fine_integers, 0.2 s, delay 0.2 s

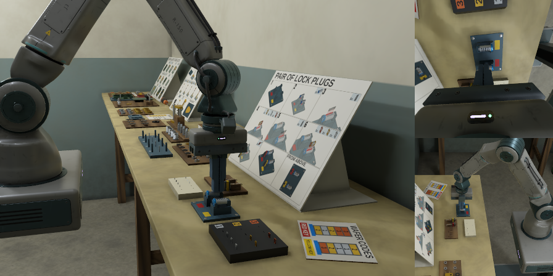R 449 -168 49, 0 1 -100, -100 -1 0, 0. Camera 205 -948 331, 27 94 -22, 96 -27 0
44914,-16825,4922,-22238,22070,41,39

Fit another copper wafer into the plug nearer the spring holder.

44911,-16820,4922,-22238,22071,38,1239
